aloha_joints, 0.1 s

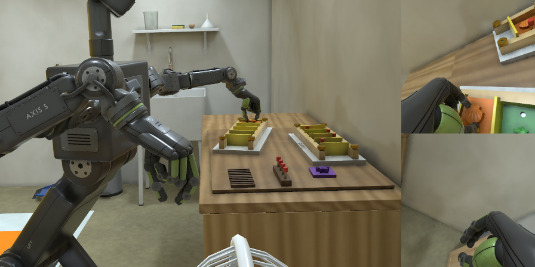R joints 142 104 -116 117 84 -80 10, 370 -454 187, 0 0 -100, 100 9 0, 14, tips 15 32 124, 24 61 126, 7 62 125, -10 40 66, -21 39 60. L joints 126 102 -116 54 85 -57 -8, 286 811 85, 1 -3 -100, -77 -64 1, 15, tips 15 -26 124, 16 -67 125, 6 -45 63, -10 -43 56, -22 -42 51. Torso joints 404. Base. Camera 624 -1144 445, -27 94 -21, 96 27 -3
[2.195, 1.774, -2.027, 0.939, 1.492, -0.997, -0.139, 0.15, 0.015, -0.026, 0.124, 0.016, -0.067, 0.125, 0.006, -0.045, 0.063, -0.010, -0.043, 0.056, -0.022, -0.042, 0.051, 2.470, 1.818, -2.029, 2.041, 1.469, -1.397, 0.173, 0.15, 0.015, 0.032, 0.124, 0.024, 0.061, 0.126, 0.007, 0.062, 0.125, -0.010, 0.040, 0.066, -0.021, 0.039, 0.060, 0.404, 0.000, 0.000, 0.000]

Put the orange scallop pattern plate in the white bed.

[2.195, 1.769, -2.033, 0.932, 1.499, -0.993, -0.141, 0.00, 0.016, -0.037, 0.122, 0.016, -0.057, 0.122, 0.006, -0.045, 0.063, -0.011, -0.043, 0.056, -0.022, -0.042, 0.051, 2.470, 1.818, -2.029, 2.041, 1.469, -1.397, 0.173, 0.15, 0.015, 0.032, 0.124, 0.024, 0.062, 0.126, 0.007, 0.062, 0.125, -0.010, 0.040, 0.066, -0.021, 0.039, 0.060, 0.404, 0.000, 0.000, 0.000]
